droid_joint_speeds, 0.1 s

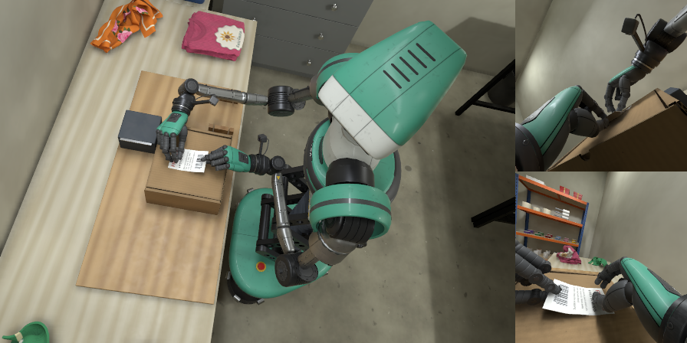R joints 32 13 -17 85 91 -73 -43, 499 7 141, -18 68 -71, 42 71 57, 14, tips 16 34 124, 23 63 125, 6 63 126, -10 40 66, -22 39 60. L joints 15 18 -71 116 -83 -83 78, 410 1 142, 87 18 -46, -46 -6 -88, 0, tips 16 -39 124, 17 -51 125, 6 -45 65, -10 -42 58, -22 -41 53. Torso joints 270. Base. Camera 394 569 1242, -12 -45 -88, -98 -11 19

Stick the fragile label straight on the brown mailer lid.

[-0.01, 0.00, 0.00, 0.00, 0.00, 0.01, 0.00, 0.83, 0.000, 0.000, 0.000, 0.000, 0.000, 0.000, 0.000, 0.000, 0.000, 0.000, 0.000, 0.000, 0.000, 0.000, 0.000, 0.00, 0.00, 0.00, 0.00, 0.00, 0.00, 0.00, 1.00, 0.000, 0.000, 0.000, 0.000, 0.000, 0.000, 0.000, 0.000, 0.000, 0.000, 0.000, 0.000, 0.000, 0.000, 0.000, 0.000, 0.000, 0.000, 0.00]
